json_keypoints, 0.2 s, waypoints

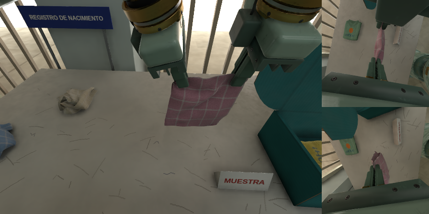R 473 -124 278, 30 2 -95, -95 -1 -30, 3. L 469 -21 274, 28 -34 -90, -95 1 -30, 3. Base. Head 3 42. Camera 221 6 426, 74 4 -67, 5 -100 0
{"right": {"points": [437.1, -126.9, 392.6, 483.9, -124.1, 281.6, 462.1, -124.3, 274.7]}, "left": {"points": [435.8, 19.0, 381.8, 458.5, -21.4, 270.5, 480.4, -21.5, 277.4]}, "base": [0.0, 0.0, 0.000], "head": [0.052, 0.734]}

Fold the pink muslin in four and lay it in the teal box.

{"right": {"points": [436.5, -128.8, 392.7, 482.1, -125.7, 281.2, 463.0, -125.9, 275.2]}, "left": {"points": [435.3, 17.2, 382.0, 459.4, -22.9, 271.1, 478.5, -23.1, 277.1]}, "base": [-0.1, -47.6, 0.000]}
